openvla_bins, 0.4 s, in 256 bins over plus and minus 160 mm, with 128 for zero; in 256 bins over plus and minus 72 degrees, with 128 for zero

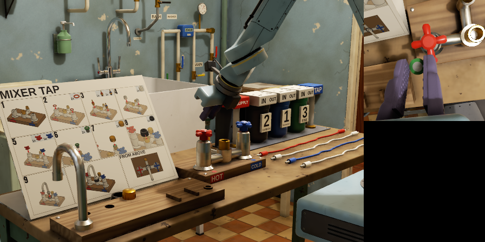R 74 -17 1293, -39 71 58, 74 -14 66, 18. Base. Camera 399, 0 -98 -20

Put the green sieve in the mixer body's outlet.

130 119 199 128 142 131 58 128 128 128
